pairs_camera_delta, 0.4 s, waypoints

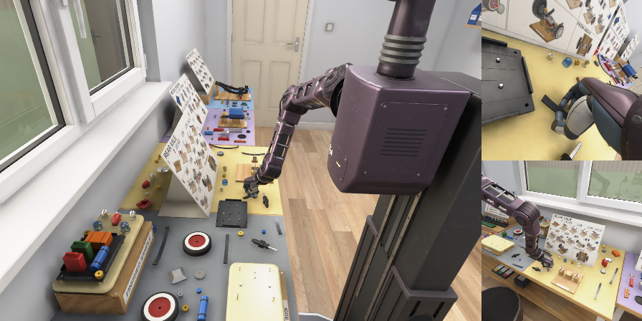R 39 148 1209, -3 87 50, -61 -41 68, 3, tips 15 25 90, 16 46 92, 6 37 58, -8 33 52, -18 33 47. Base. Camera 734, 3 -86 -50

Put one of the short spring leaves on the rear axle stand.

position x=+0 y=-9 z=-5 grip=-2 thumb thumb_x=+0 thumb_y=+1 thumb_z=-1 index index_x=+0 index_y=-2 index_z=-1 middle middle_x=+0 middle_y=+0 middle_z=+0 ring ring_x=+0 ring_y=+1 ring_z=-1 little little_x=+1 little_y=+0 little_z=+0 | base forward=+0 left=+0 turn_left=+0.0
